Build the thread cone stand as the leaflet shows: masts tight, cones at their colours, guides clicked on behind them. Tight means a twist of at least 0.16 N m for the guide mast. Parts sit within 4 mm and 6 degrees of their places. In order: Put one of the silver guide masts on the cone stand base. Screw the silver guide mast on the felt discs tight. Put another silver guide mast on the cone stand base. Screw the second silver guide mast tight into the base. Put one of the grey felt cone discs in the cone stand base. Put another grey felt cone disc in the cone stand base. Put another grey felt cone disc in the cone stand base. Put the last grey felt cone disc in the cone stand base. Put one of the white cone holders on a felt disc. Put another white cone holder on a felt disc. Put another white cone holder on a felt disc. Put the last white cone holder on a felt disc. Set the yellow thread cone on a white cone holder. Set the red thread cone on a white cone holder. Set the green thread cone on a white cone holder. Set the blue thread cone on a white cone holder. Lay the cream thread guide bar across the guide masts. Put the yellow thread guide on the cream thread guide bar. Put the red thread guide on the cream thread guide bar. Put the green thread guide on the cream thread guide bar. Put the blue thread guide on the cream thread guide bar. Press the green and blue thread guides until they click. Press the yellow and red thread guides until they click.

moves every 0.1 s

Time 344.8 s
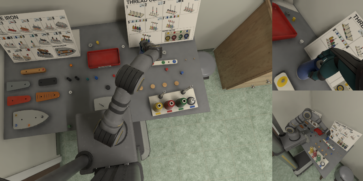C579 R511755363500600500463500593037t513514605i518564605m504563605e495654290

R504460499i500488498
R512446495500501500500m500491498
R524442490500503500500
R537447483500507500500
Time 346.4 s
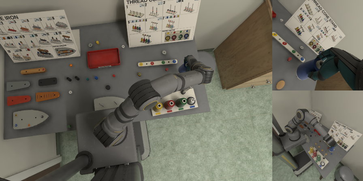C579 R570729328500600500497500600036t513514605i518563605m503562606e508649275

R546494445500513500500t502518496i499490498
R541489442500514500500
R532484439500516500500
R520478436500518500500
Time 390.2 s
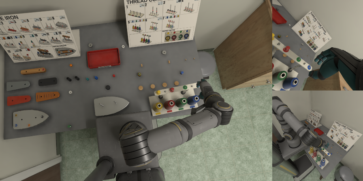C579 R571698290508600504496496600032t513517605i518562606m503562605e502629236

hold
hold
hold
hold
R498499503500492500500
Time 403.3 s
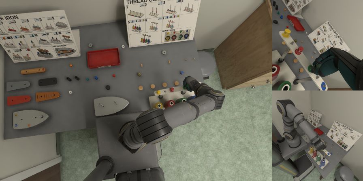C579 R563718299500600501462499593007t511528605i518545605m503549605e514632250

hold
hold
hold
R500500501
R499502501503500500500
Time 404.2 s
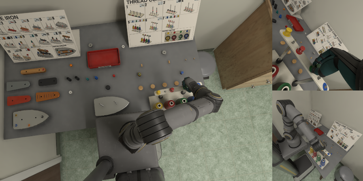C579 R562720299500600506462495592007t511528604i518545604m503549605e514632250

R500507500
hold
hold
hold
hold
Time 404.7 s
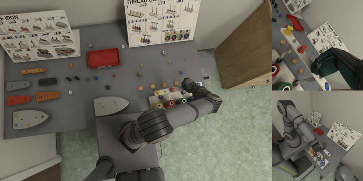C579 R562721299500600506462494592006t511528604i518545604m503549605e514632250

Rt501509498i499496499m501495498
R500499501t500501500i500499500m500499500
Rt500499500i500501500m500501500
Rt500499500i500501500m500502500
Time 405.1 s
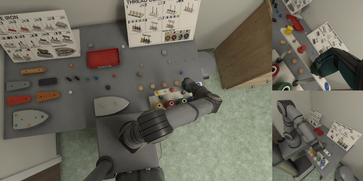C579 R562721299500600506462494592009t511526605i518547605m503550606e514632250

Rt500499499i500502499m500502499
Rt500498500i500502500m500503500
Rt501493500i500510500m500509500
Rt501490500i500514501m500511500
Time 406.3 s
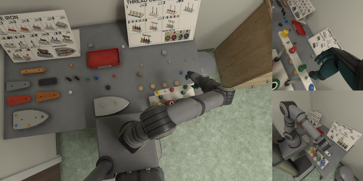C579 R567711304499600505446495584033t512516605i518562605m504562606e517633253

R536503540498475500500
R535510543499475500500
R529518544499475500500
R523525543499475499500
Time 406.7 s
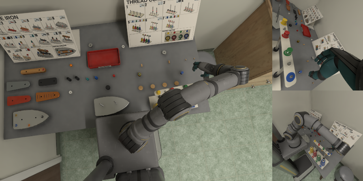C579 R578714318498600502425497566033t512516605i518562605m504562606e531646267

R513533539499475499500
R504541536500475499500
R494549530500476499500
R487556524500476498500
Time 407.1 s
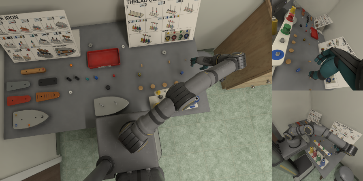C579 R579727329498600501410498543033t512516605i518562605m504562606e541663277

R482562518500476498500
R480565512500477498500
R482566507500481499500
R485563504500486499500
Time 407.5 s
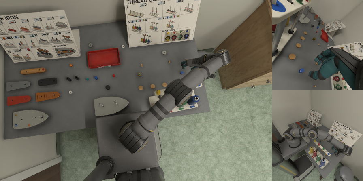C579 R574745332499600500402499522033t512516605i518562605m504562606e542676283

R491556501
R495545501
R498529500
hold
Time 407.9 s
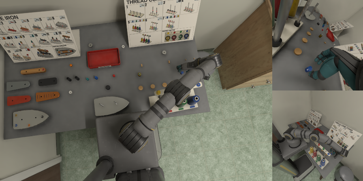C579 R572762333500600500401500515033t512516605i518562605m504562606e543685285

hold
hold
R499500500
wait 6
R500499499
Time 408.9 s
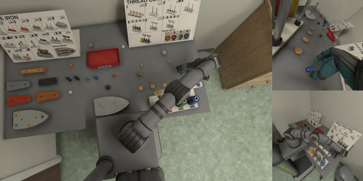C579 R572763333500600500401500515033t512516605i518562605m504562606e543685285

hold
hold
hold
R500501501
R500506501
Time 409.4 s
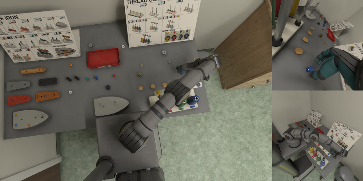C579 R572762332500600500401500515033t512516605i518562605m504562606e543685285

R499512501
R499517500
R499518500
R500515501
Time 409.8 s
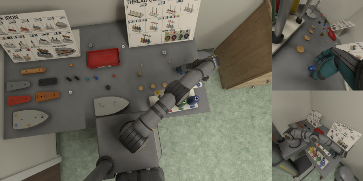C579 R572767332500600500401500515033t512516605i518562605m504562606e544688285

R500512501t500504500i500497500m500497500
R500508501t500506500i500494500m500494500
R500505500t500506500
Rt500506500i500494500m500494500
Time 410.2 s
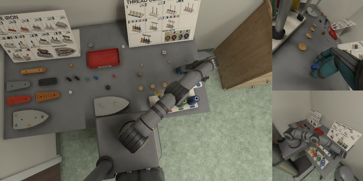C579 R572770333500600500401500515025t512520605i518558606m504558606e544691285

Rt500505500i500494500m500494500
Rt500504500i500494500m500494500
Rt500505500i500494500m500494500
Rt500505500i500494500m500494500
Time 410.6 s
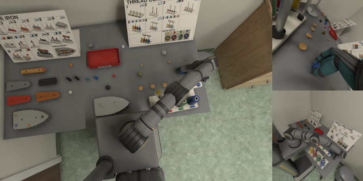C579 R572771333500600500401500515013t512526605i518552606m504552606e544692285

Rt500501500i500498500m500494500
Rt501505499i499496499m500498499
Rt501512496i499493497m500498498
Rt502518494i499490496m500497497
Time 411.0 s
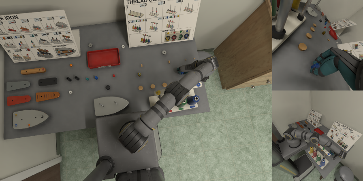C579 R572770333500600500401500515010t513527605i518549606m504549606e544691285

Rt502518493i499489495m500495497
Ri499488495m500493497
Rt501514495i499490496m500494498
Rt501512496i499491497m501495498
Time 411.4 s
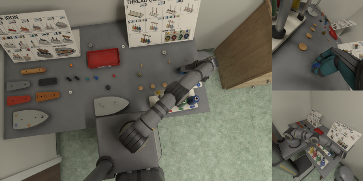C579 R572771333500600500401500515007t513528604i518549605m503548605e544692285

hold
hold
R499498500
R499497500
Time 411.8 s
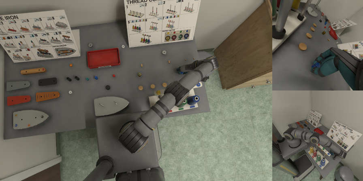C579 R572770333500600500401500515008t513528604i518549606m504549605e544691285

R500494500
R500491500
R500484501t500513496i499490497
R501474501
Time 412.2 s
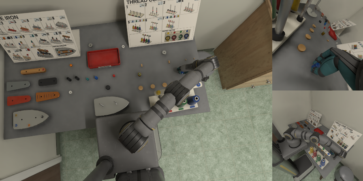C579 R572768333500600500401500515008t513528604i518549606m504549605e544689285

R502459503500501500500t500514496i499490496
R506445504500504500500
R511437507499510500500
R516435508499516500500
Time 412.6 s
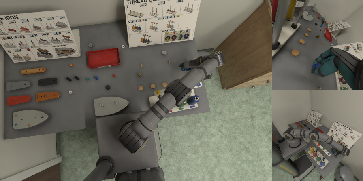C579 R573753334500600500402500519008t512527605i517548605m504549605e543681284

R520440508500520500500t502513496i500493498
R522447506500522501500
R523456500500523501500
R521464493500524500500t501513496i500492497
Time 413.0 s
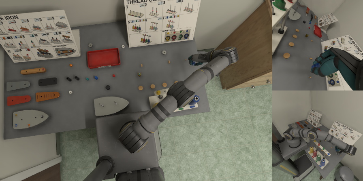C579 R580735336500600500409500541008t512528605i518549606m504549605e545675281

R517470483500524500500e493464486
R511474474500524500500
R505476464500524500500
R500477456500524500500t502515495i499491497
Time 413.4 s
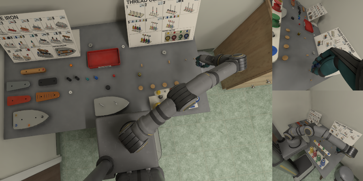C579 R585726329500600500423500564008t512528605i519548605m504549605e542662275

R494477450500524500500t502517494i498490496m500494497
R489478447500524500500t502518494
R486480449500524500500
R485484454499523500500i499489496
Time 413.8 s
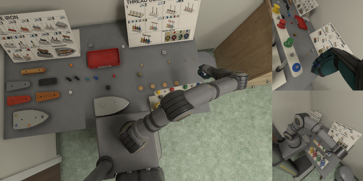C579 R583719313500600501443500582008t512528605i517548606m503549605e532645265

R488492466499520501500
R492500478499517501500
R496504489
R498503496500506500500
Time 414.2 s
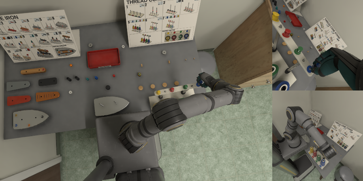C579 R580718304500600500461500592008t512528605i518549606m503549605e526638258

hold
hold
R500500501499500500500
hold
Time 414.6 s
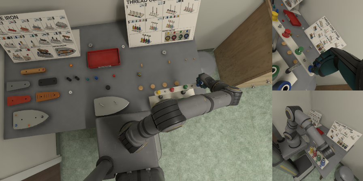C579 R580718303500600500462500593008t512528605i518549606m503549605e525638258

hold
R500500501500500500500
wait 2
R499501500
R499503500
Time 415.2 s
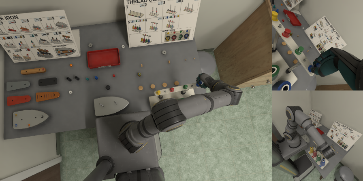C579 R580718303500600500462500593008t512528605i518549606m503549605e525638258

R499505500
R500507500
R500507500
R500506500
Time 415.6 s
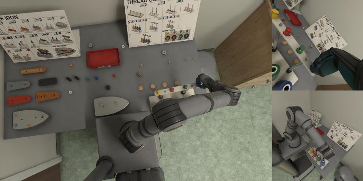C579 R580720303500600500462500593008t512528605i518549606m503549605e526638259

hold
hold
hold
hold
Rt501510497i500493498m500496499
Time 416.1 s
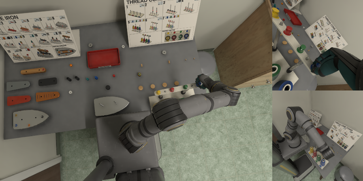C579 R580721303500600500462500593008t512528605i518549606m503549605e526639259

R500499501t500502500i500499500m500499500
Rt500499500i500501500m500501500
Rt500499500i499501500m500501500
Rt500498499i500502499m500502499
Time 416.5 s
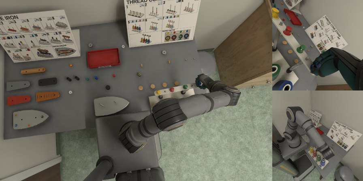C579 R580721303500600500462500593011t512526605i518550606m503550606e526639259

Rt500498499i500503499m500503499
Rt500493499i500509499m500508499
Rt501490500i500512500m500511500
Rt501492500i500509500
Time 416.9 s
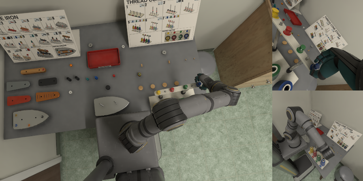C579 R580721303500600500462500593028t512519604i518560605m503559605e526639259

hold
Rt500499500i500501500
hold
Rm501500500
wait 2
R499485501500501500500t500495500i500505500m500504500
